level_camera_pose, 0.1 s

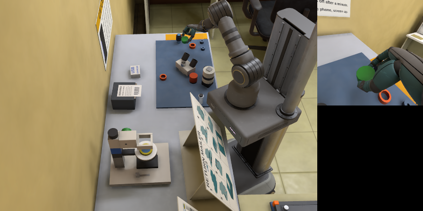R 115 1116 1415, -49 84 -22, -49 -5 87, 21, tips 13 16 104, 12 61 105, 5 37 53. Base. Camera 1225, -2 76 64, 100 3 0
R529779604451584478451495587021t500500500i500500500m500500500 B500500500

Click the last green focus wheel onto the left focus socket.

R517775592459589480445493583006t501518496i502482496
